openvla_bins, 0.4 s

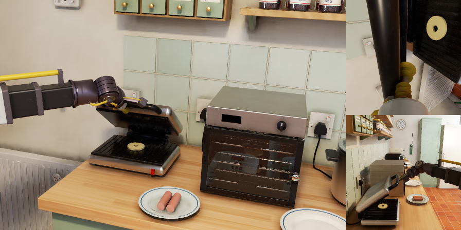R -161 -19 1370, 21 30 93, 4 95 -32, 40. Camera 638, 4 -95 -30

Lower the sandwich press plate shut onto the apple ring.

117 189 115 106 125 134 255
